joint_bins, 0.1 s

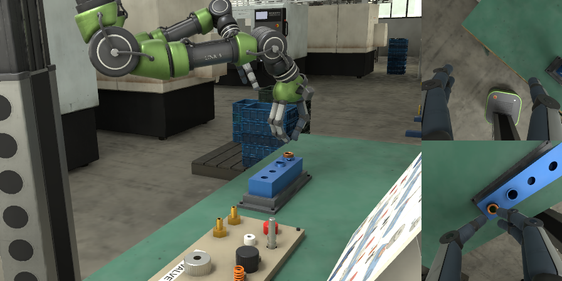R joints -15 9 87 10 -58 164, 571 -74 124, -1 -1 -100, -88 -47 1, 17, tips 0 -17 146, 12 16 147, -12 17 147. L joints 12 -4 116 40 -95 84, 507 237 219, 37 7 -93, 8 -100 -4, 126, tips 0 75 145, 12 -74 147, -12 -74 147. Torso joints 831. Base. Camera 376 -1107 397, 0 97 -26, 100 -1 -3

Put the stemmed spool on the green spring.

128 128 128 128 128 128 34 128 128 128 128 128 128 128 128 128 128 128 128 128 128 128 255 128 128 128 128 128 128 128 128 128 128 128 128 128
